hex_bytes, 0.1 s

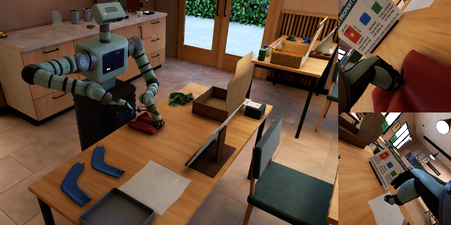R -201 707 1187, 33 94 -3, 94 -33 -7, 29, tips 13 19 105, 18 60 106, 4 60 105. L -52 953 1447, -1 100 0, -83 0 56, 1, tips 13 -27 104, 18 -41 105, 3 -41 105. Base. Camera 968, 1 50 87, 100 -2 0

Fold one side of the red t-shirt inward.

7FD803803800800800A438008008008008008008008008008028007B5800800800FFF800800800800800800800800800800800800
